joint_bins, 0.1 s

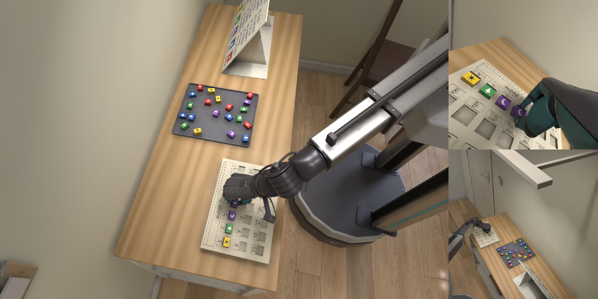R joints -51 75 155 -33 -54 62, 541 504 43, 0 -1 -100, 100 8 0, 0, tips 15 34 122, 16 63 122, 7 32 70, -8 28 64, -17 30 56. Torso joints 705. Base. Camera 496 779 855, 14 -47 -87, -95 -31 1

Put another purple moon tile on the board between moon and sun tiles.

128 128 128 128 128 128 0 128 126 128 128 130 128 128 128 128 128 128 128 128 128 128 128 128 128 128
